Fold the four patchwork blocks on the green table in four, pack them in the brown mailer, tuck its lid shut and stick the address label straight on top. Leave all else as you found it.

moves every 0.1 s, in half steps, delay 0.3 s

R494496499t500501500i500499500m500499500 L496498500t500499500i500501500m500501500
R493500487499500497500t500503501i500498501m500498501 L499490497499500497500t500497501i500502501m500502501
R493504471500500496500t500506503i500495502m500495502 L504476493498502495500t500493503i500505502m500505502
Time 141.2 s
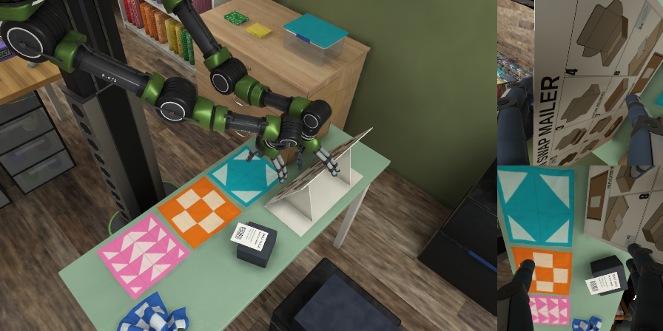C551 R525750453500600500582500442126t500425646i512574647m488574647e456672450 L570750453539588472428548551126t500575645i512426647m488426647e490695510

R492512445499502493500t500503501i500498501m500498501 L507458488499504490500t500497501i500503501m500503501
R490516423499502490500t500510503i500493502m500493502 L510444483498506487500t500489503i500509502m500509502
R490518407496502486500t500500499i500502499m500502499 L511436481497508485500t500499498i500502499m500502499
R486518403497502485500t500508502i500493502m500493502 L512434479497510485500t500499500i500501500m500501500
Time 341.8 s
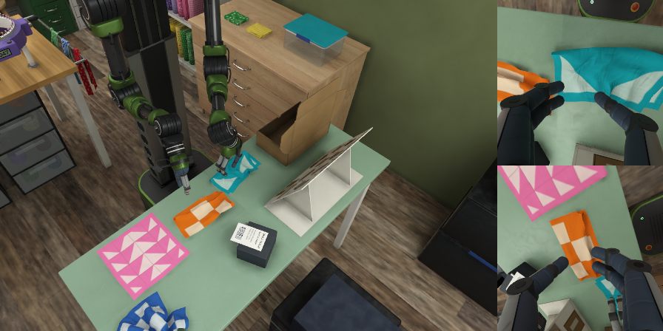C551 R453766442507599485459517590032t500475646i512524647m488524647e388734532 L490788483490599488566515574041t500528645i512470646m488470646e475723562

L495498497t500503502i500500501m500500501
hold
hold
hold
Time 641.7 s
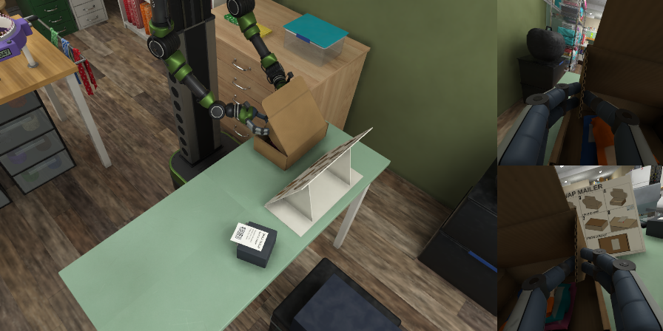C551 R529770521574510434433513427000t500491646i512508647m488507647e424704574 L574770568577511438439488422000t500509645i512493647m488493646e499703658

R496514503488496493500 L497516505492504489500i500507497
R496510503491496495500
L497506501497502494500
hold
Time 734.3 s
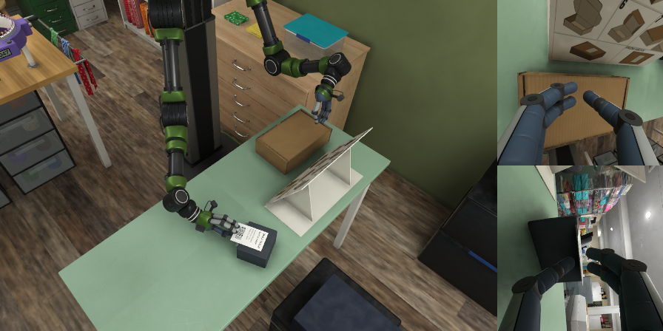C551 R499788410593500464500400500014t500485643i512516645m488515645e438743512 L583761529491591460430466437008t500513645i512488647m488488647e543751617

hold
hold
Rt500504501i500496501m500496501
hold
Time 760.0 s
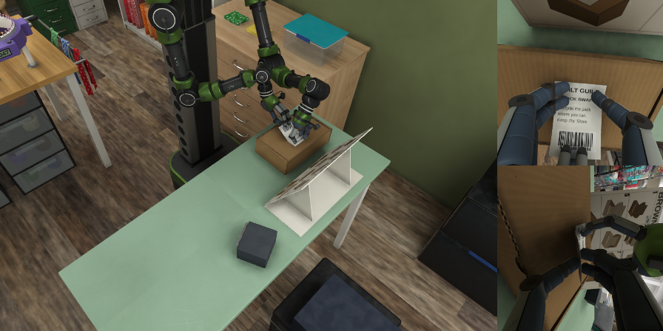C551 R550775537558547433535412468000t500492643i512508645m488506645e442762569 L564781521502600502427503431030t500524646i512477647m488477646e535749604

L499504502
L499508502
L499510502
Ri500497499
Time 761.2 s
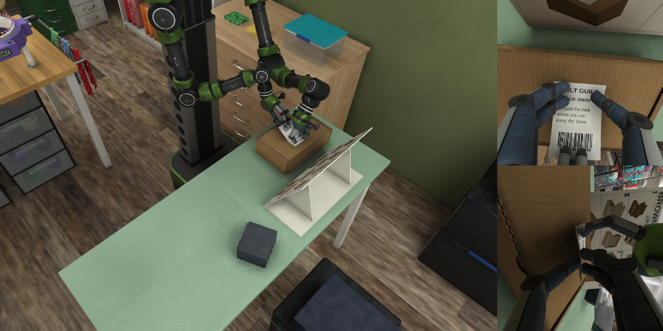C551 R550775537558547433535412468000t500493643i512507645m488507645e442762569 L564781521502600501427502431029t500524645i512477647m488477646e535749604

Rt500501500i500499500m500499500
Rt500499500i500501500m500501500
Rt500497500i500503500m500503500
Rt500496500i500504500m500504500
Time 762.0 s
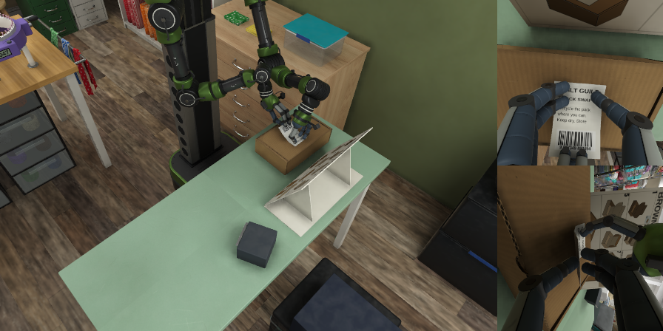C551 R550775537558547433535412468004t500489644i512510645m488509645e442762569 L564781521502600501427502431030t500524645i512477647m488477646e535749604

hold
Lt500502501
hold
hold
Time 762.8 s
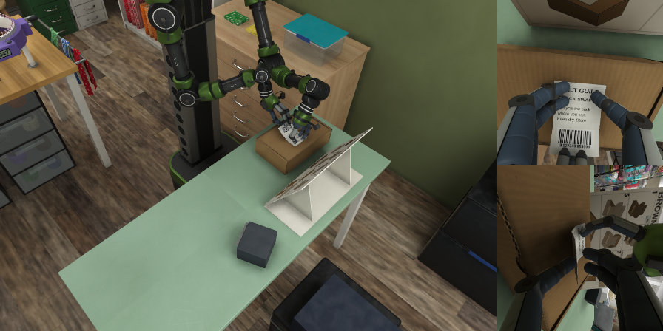C551 R550775537558547433535412468009t500486644i512512645m488512645e442762569 L564781521502600502428503431030t500524645i512477647m488477646e535749604

R495498504
R495498504
R494498506
R494498506
R494498506t500502499
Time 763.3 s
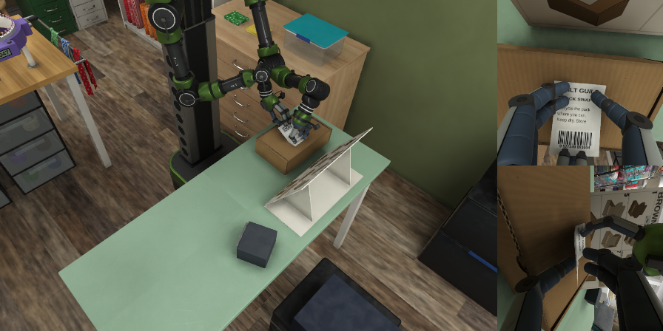C551 R550775537558547433535412468009t500486644i512512645m488512645e442762569 L564781521502600502428503431030t500524645i512477647m488477646e535749604

hold
Rt500503499
hold
Rt500503498 Lt500503501
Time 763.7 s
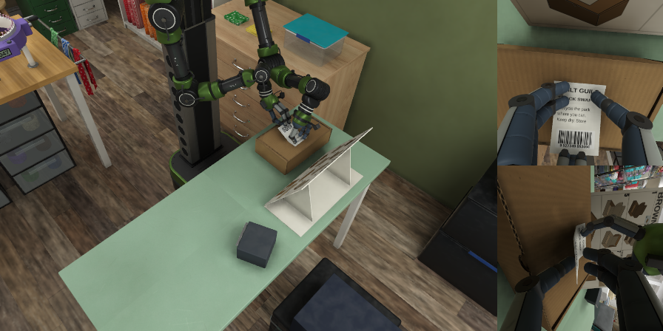C551 R549775537558547433535412468010t500486644i512512645m488512645e442762569 L564781521502600502428503431029t500524645i512477647m488477646e535749604

Rt500503498
hold
hold
R497498501
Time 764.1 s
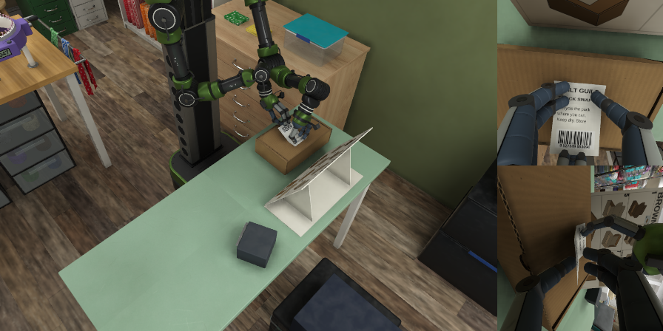C551 R549775537558547433535412468009t500486644i512512645m488512645e441762569 L564781521502600502428503431029t500524645i512477647m488477646e535749604

R500498500
R501498498
R502500497
R503500495
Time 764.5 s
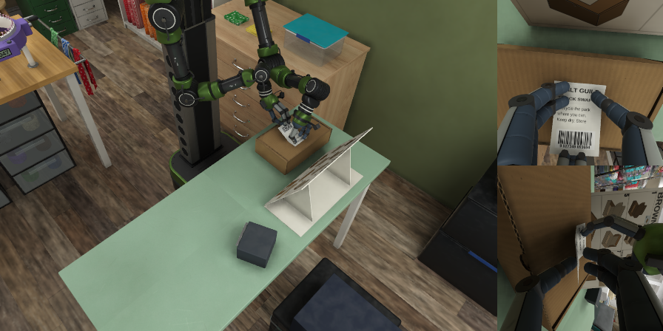C551 R549775537558547433535412468008t500487643i512512645m488512645e441762569 L564781521502600502428503431030t500524645i512477647m488477646e535749604

R505500496
hold
R501500498t500499501
hold
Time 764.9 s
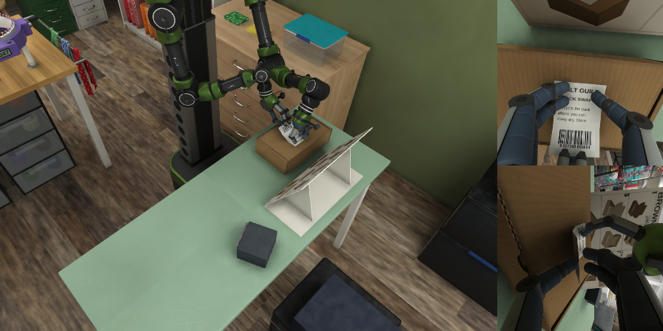C551 R550775537558547433535412468006t500489642i512512645m488512645e442762569 L564781521502600502428503431030t500524645i512477647m488477646e535749604

Rt500499501
hold
Rt500499501
hold
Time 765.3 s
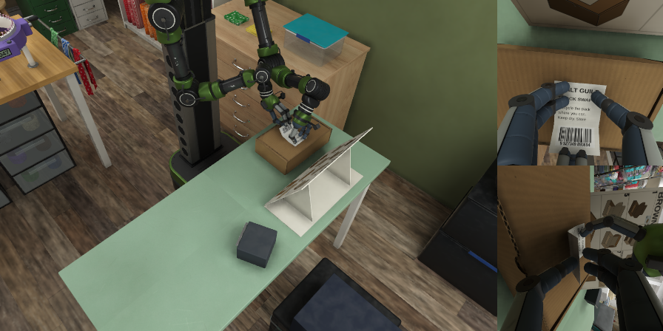C551 R550775537558547433535412468007t500488643i512512645m488512645e442762569 L564781521502600502428503431030t500524645i512477647m488477646e535749604

Rt500499500 L499502502
L498498503500500500500
L495494504
L492490507t500502501
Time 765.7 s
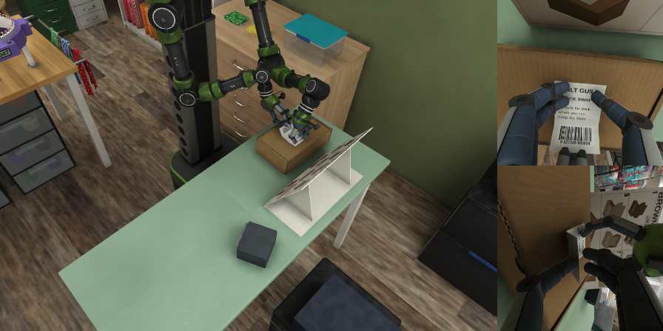C551 R550775536558547433535412468008t500487644i512512645m488512645e442762569 L564781521502600502428503431030t500524645i512477647m488477646e535749604

L487488511
L485488515t500499499
L485490515t500498499
L489494512
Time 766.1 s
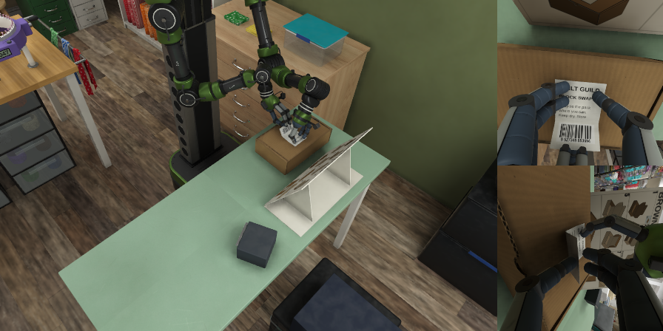C551 R550775536558547433535412468009t500487644i512512645m488512645e442762569 L564780522502600502428502431032t500526646i512477647m488477646e535749605

hold
L495498504
hold
hold
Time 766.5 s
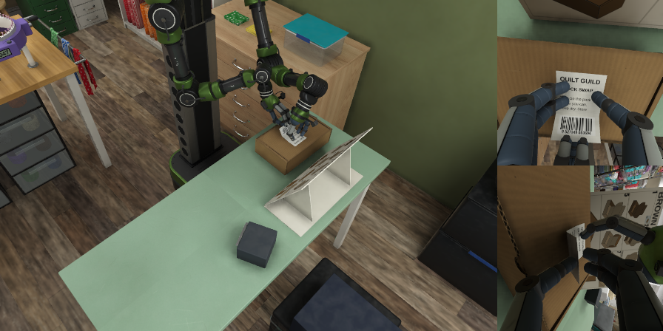C551 R550775536558547433535412468009t500487644i512512645m488512645e442762569 L562779524502600502428503431031t500525646i512477647m488477646e533750606

hold
R500500500502500501500t500501500 L495500504496502503500
R500500500504500505500 L494500506493500505500
R501500498508500507500 L492500510488500509500
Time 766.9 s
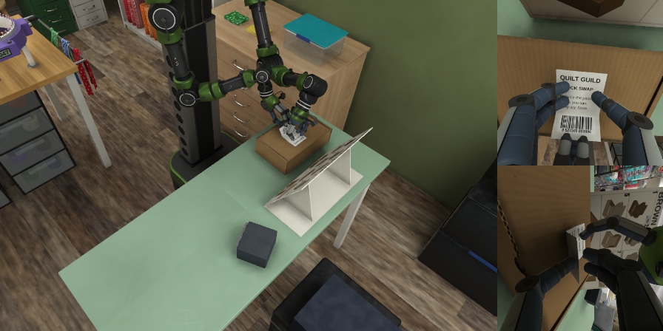C551 R550775536558547433535412468009t500487644i512512645m488512645e442762569 L561779524502600502428503431030t500525646i512477647m488477646e533750606

R501502498509500509500 L491498511484500512500
R502502497510500510500 L489498512483500514500
R501504498510500510500 L487500511483500514500
R501502498510500508500t500499500 L490500510484500512500
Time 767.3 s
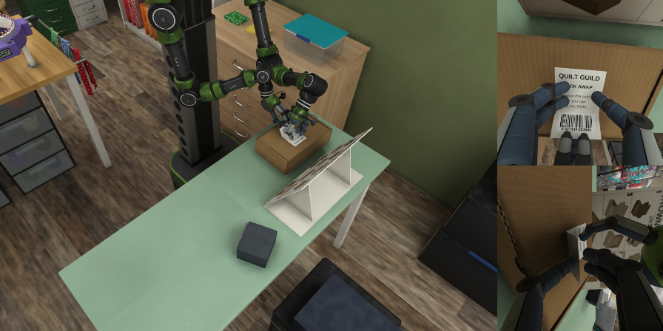C551 R550775536557550435537413466008t500488644i512512645m488512645e443762569 L561779525499600498428497431030t500525646i512477647m488477646e533751608

R501502498508500507500 L491500509488500509500
hold
hold
L497498501499500502500
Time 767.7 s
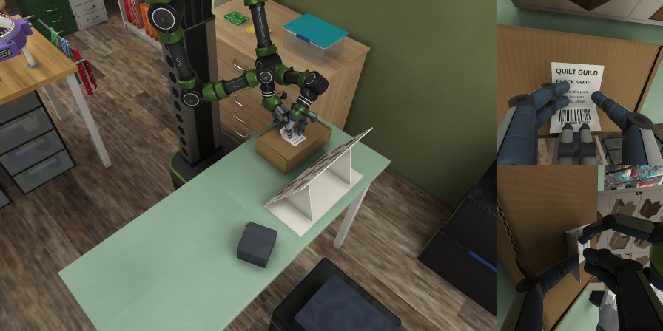C551 R551776536554556438541417462008t500487644i512512645m488512645e447761569 L559779526492599489428486432030t500525646i512477647m488477646e532753613

hold
hold
hold
hold
hold
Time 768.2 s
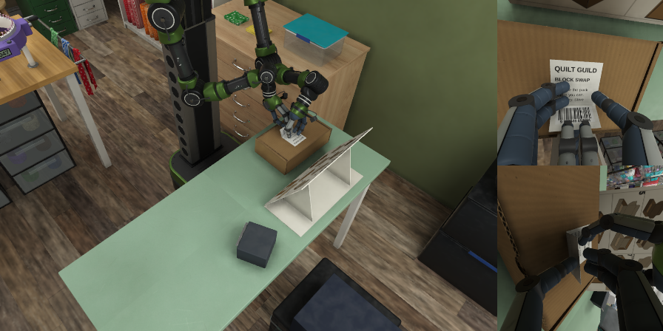C551 R551777536553558438543419460008t500488643i512512645m488512645e448761568 L558779526489599487428483432030t500525646i512477647m488477646e532754614

hold
Rt500498501
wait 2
L498500499
L498502499
L497506501
L499508502
L499510502
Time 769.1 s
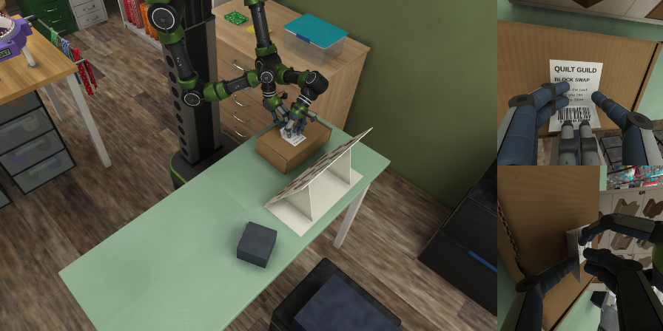C551 R551776536553558438543419460008t500487644i512512645m488512645e448761568 L558779526489599487428483432030t500525646i512477647m488477646e532754614

Ri500501500m500501500 L499510502
Rt500499501i500502501m500502501 L497510501
Rt500498501i500503501m500503501 L497510501
Rt500498501 L497498501
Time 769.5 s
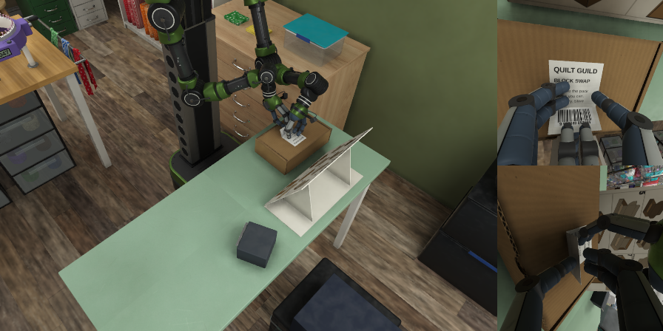C551 R551777536553558438543419460009t500486644i512512645m488512645e448761568 L558780526489599487428483432030t500525646i512477647m488477646e532754614

Li500499501m500499501
Rt500498500
Rt500499500m500501500 Li500499501m500499501
Li500499501
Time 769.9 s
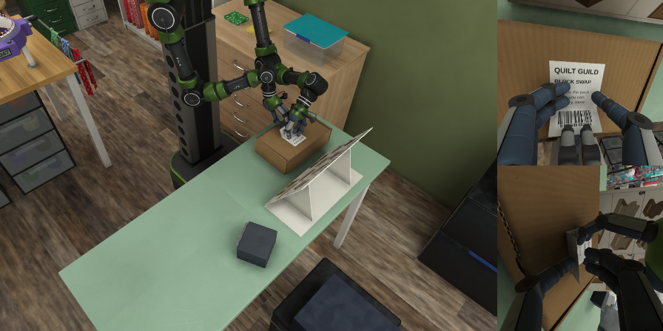C551 R551777536553558438543419460013t500485645i512515646m488514646e448761568 L558780526490599487428483432030t500525646i512478646m488478646e532754615

hold
L499502502i500499500m500499500
L499508502
L499510502
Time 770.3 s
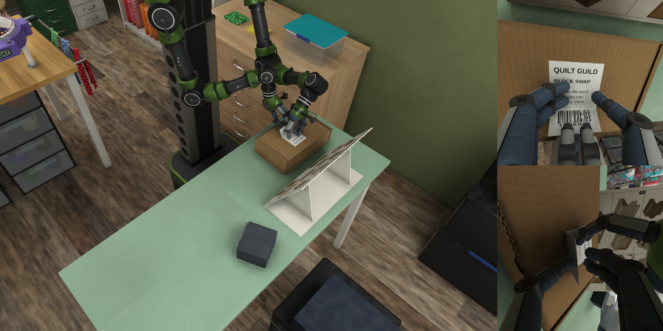C551 R551777536553558438543419460015t500483645i512515646m488515646e448761568 L558780526490599487428483432030t500525646i512477647m488477647e532754614

L497512501
L497514501i500498501
Li500497501m500498501
Lm500497501
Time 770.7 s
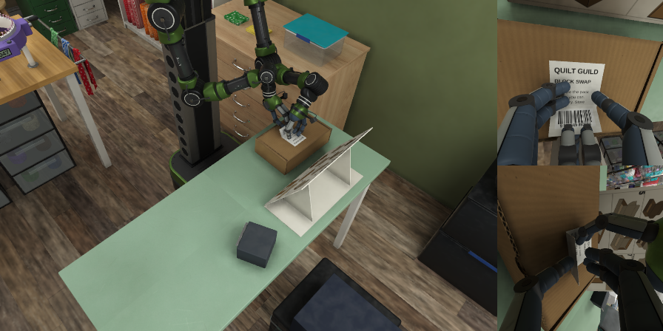C551 R551776536553558438543419460015t500483645i512515646m488516646e448761568 L558780526490599487428483432030t500525646i512478646m488478646e532754615

Lm500497502
Li500496502
Lm500496502
Li500495502
Lm500496502
L497514501
Lm500495503
Li500494503
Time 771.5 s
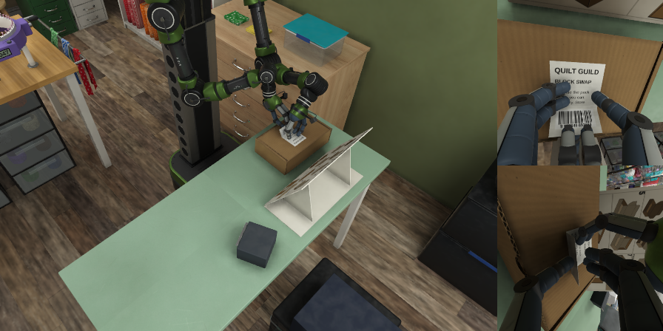C551 R551776536553558438543419460015t500483645i512515646m488516646e448761568 L558781526490599487428484432030t500525646i512478646m488478646e532754614

hold
Rt500499500i500501500m500501500
R497498501 Lm500494503
L497514501i500493502
R496496503
R496494503 Lm500494502
R495494504 Li500493502
R495494504 L497514501m500494502
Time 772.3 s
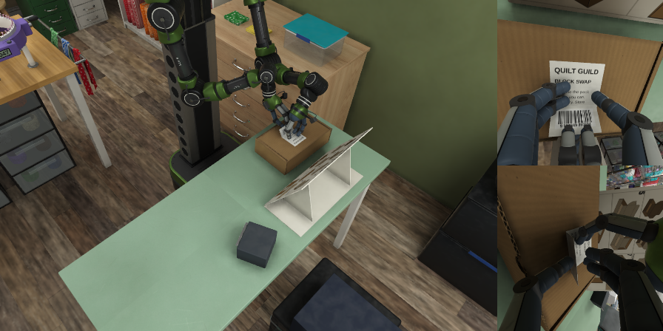C551 R551776536553558438543419460017t500482645i512516646m488516646e448761568 L558780526490599487428484432030t500525646i512478647m488478647e532754614

R495494504 Li500493502
R495494504 Lm500493502
R495494504 Li500493502
R495494504
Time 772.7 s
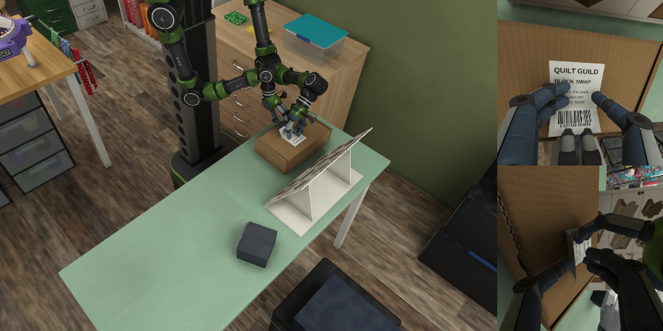C551 R550776536553558438543419460017t500482645i512516646m488516646e448761569 L558780526490599487428484432030t500525646i512478647m488478647e532754614

R495492504 Li500493502
R495492504
R495492504 Li500493502
R495494504
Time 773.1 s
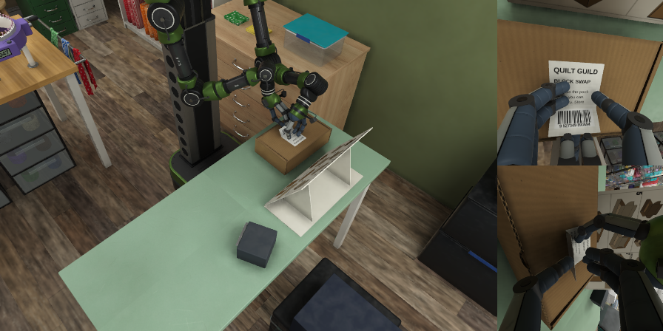C551 R549775537553558438543419460017t500482645i512516646m488516646e448761569 L558780526490599487428484432031t500525646i512477647m488477647e532754614

hold
hold
R499498502
hold
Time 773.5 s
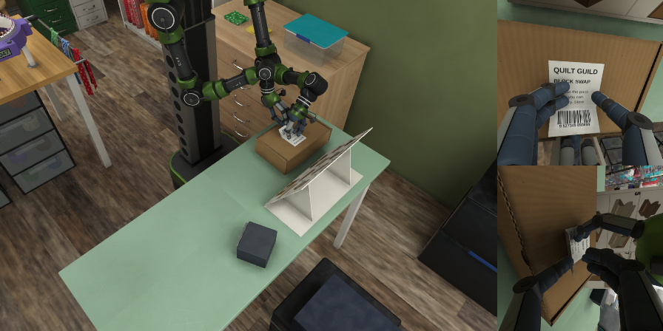C551 R549774538553558438543419460017t500482645i512516646m488516646e448761569 L558780526490599487428484432031t500525646i512477647m488477647e532754614

hold
R494496503499500497500t500499500i500502500m500501500
R486494508498500495500t500496500i500504500m500504500
R476488514499498490500 Li500492502
